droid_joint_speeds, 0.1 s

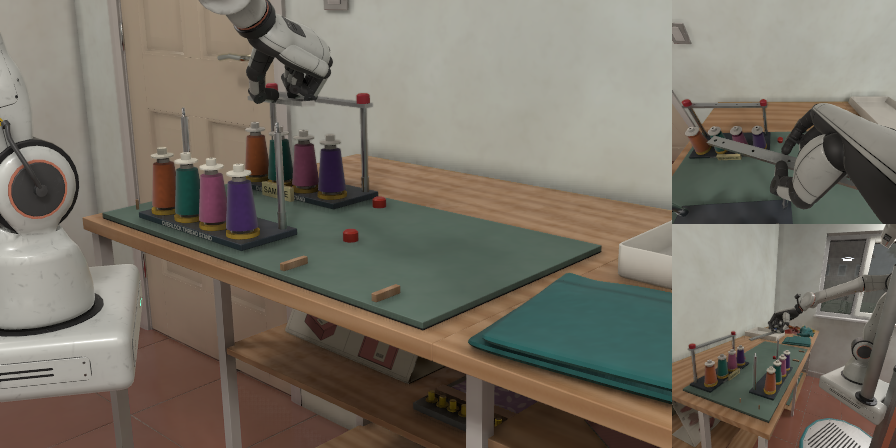R joints -30 -17 129 26 30 -6, 439 347 241, -12 52 -85, 97 24 1, 6, tips 25 46 155, 25 82 157, 9 64 88, -15 62 79, -31 59 72. Torso joints 424. Base. Camera 281 -1173 466, 15 95 -28, 99 -17 -3

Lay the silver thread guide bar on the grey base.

[-0.17, 0.08, -0.13, 0.26, 0.35, -0.60, 1.00, 0.000, 0.000, 0.000, 0.000, 0.000, 0.000, 0.000, 0.000, 0.000, 0.000, 0.000, 0.000, 0.000, 0.000, 0.000, 0.000, 0.000, 0.000, 0.00]
